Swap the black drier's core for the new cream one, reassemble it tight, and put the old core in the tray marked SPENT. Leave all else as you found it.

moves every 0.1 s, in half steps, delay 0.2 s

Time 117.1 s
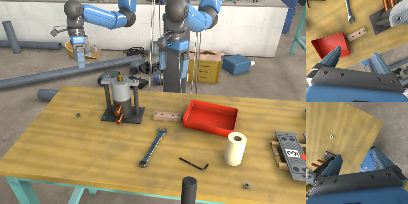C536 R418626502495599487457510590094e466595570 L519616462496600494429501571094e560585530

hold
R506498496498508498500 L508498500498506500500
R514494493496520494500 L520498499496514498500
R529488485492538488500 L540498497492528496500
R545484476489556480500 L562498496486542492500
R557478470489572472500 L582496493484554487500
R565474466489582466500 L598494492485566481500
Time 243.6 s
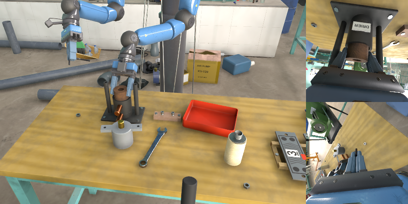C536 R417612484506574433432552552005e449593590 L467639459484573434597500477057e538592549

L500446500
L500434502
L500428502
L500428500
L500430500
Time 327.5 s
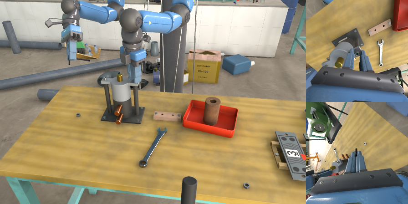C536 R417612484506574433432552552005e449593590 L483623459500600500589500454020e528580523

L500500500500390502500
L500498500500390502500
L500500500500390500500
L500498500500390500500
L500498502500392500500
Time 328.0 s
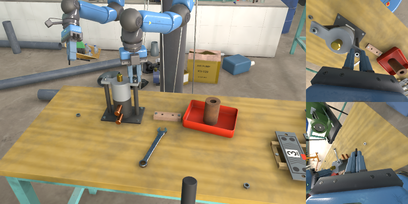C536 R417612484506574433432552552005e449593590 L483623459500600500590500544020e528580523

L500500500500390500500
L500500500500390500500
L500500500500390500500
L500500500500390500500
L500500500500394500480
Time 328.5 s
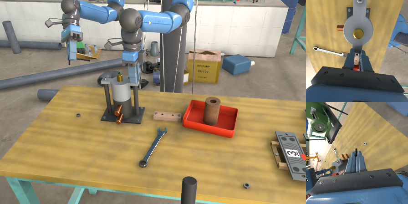C536 R417612484506574433432552552005e449593590 L483623459500600500497500600020e528580523

L502498502500414500500
L502498502500442500500
L500500500498490500500
L500500500498536500500
L500500500500574500500
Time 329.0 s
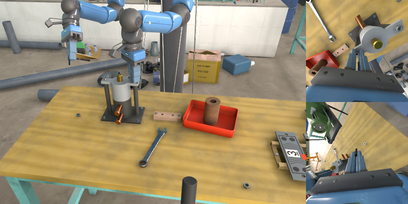C536 R417612484506574433432552552005e449593590 L483623459500600500439500579012e528580523

L500500500500600500500
L500500500500610500500
L500500500500610500500
L500500500500610500500
L500500500500610500500
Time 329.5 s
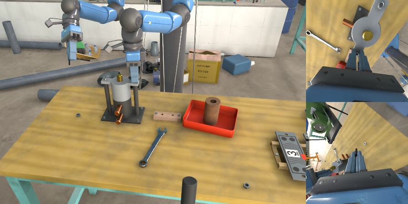C536 R417612484506574433432552552005e449593590 L483623459500600500513500599012e528580523

L500500500500610500500
L500500500500610500500
L500500500500610500500
L500500500500608500500
L500500500500610500500
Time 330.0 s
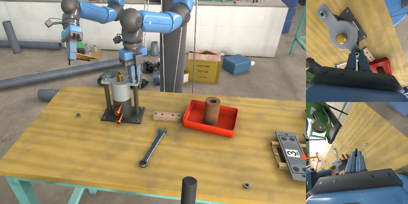C536 R417612484506574433432552552005e449593590 L483623459500600500592500539012e528580523

L500500500500610500500
L500500500500610500500
L500500500500610500500
L500500500500610500500
L500500500498610500500
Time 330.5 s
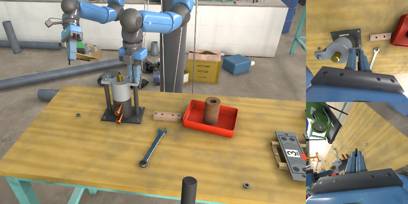C536 R417612484506574433432552552005e449593590 L483623459500600500580500440012e528580523

L500500500498610500500
L500500500500610500500
L500500500500610498500
L500500500500610500500
L500500500500610500500
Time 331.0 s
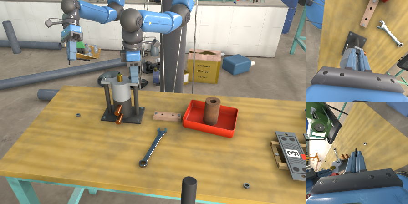C536 R417612484506574433432552552005e449593590 L483623459500600500488500401012e528580523

L500500500500610500500
L500500500500610500500
L500500500500610500500
L500500500500610500500
L500500500500606500510
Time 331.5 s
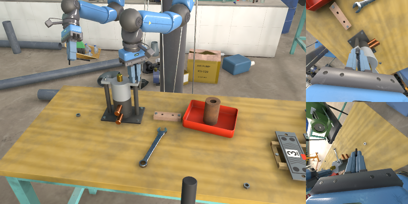C536 R417612484506574433432552552005e449593590 L483623459500600500408500460012e528580523

L500500500500586500508
L500500500500562500500
L500500500500534500500
hold
hold
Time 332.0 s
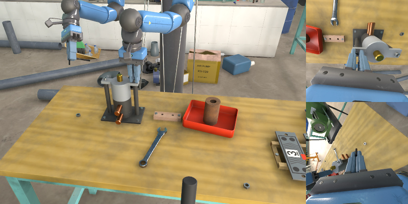C536 R417612484506574433432552552005e449593590 L483623459500600500407500537022e528580523

hold
hold
R512498496502504496500 L500486500
R528496489508510492500 L504472500498496502500
R551492478514516489500 L518472495496476512500
R569490470519524483500 L534482489493456520500
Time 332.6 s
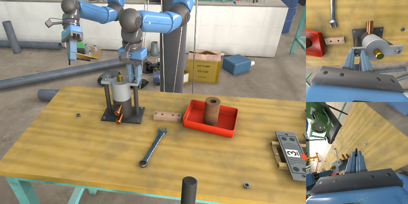C536 R418612483506575434434552554005e450592589 L483621459500600500407500538020e528580523

R589488465523532479500 L549488484489438526500
R600486460525540479500 L555490482489428530500
R602488458527546483500 L559492482493424534500
R598492459525548485500 L559492480497422536504
R585500465522546489500 L559492480499422536500
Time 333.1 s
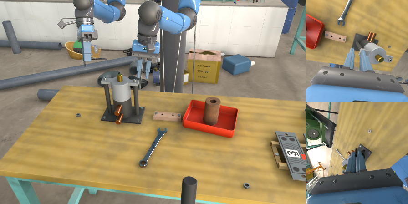C536 R443609473501588452467546582005e454588574 L496616455479597485405476481020e541588531

R565508474518538495500 L559492480503422536506
R537516485510522496500 L559492480505424538500
R512520496 L561490480506424542500
R500516500 L561490482508424544500
R498510502 L561490482508426544500
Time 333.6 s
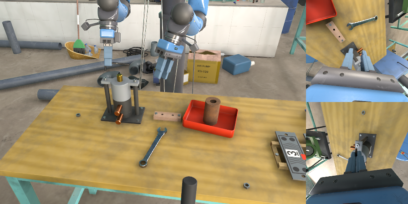C536 R458612467495593465494535594005e461582563 L511615450464588467448452429026e552593542

L557490484511432540500
L551492486509442536500
L536496487507458528500
R500500500 L524496491505474518500
L510498496502486508500
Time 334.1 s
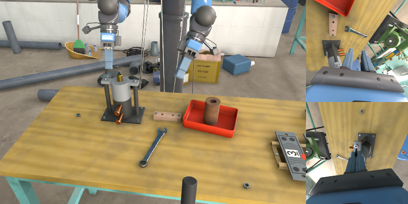C536 R458613467495593464494535593005e461583564 L526612445459576450519453414026e557595550

L502500500500496502500
hold
hold
R498504496
R496506494
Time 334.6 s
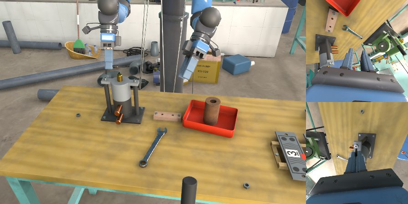C536 R458614467495593464494535593005e461583564 L528612445459574447529456415026e557595551

R494506492
R492508492
R494508496
R498508500
R500508502
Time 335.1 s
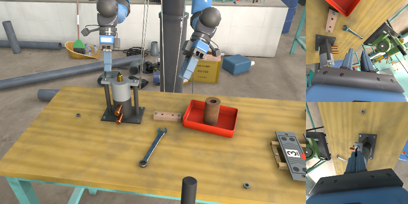C536 R456616465495593464494535593005e460582563 L528612444459574447529456415026e557595551

R502506502
R502504502
R500504504
R502502504
R502502504504500500500
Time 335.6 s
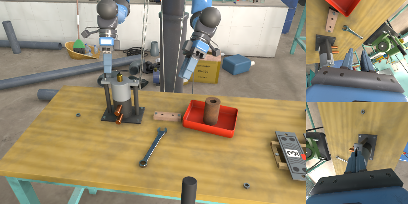C536 R456617465495593464494536593005e460583564 L528612445459574447529456415026e557595551

R500502502516500499500
R498500500528500495500
R498500498532502495500
R498500496532502495500
R498502494532504495500
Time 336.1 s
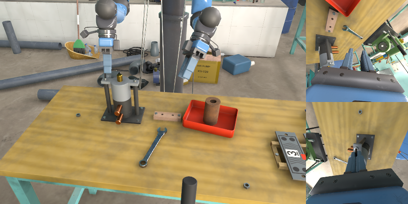C536 R456617465497597477494523597005e460576555 L528612445459574447529456415026e557595551

R498500492530510493500
R498500494518532495500
R498500494506554498500
R498500494500566500500
R496498494498572502500
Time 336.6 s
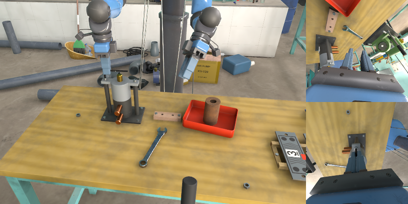C536 R456617463500600501519499598005e458564542 L528612444459574447529456415026e557595551

R496498494498574502500
R494498494500572500500
R494498496500572500500
R494498496500570500500
R494502498500554500500
